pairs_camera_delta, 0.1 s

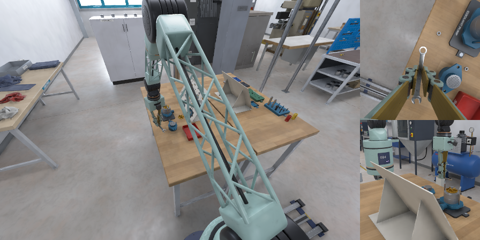R -176 23 1105, 1 74 67, 80 -40 44, 12. Camera 858, 0 -75 -66

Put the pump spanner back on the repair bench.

position x=+0 y=+36 z=+31 rotation rx=-0.2 ry=+0.3 rz=+0.6 grip=-12
